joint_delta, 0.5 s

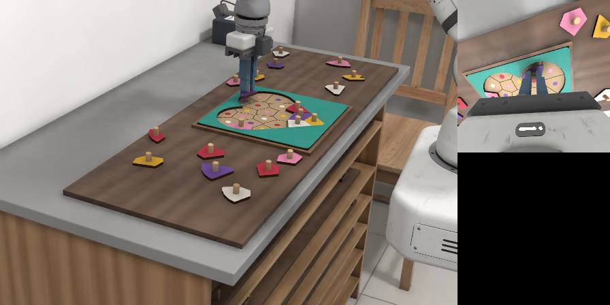R joints 26 41 99 0 40 -12, 563 -246 56, 0 -1 -100, -24 -97 1, 9. Torso joints 442. Camera 41 1165 617, 33 -84 -44, -92 -39 4

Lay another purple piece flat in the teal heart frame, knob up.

R500509500503490500498
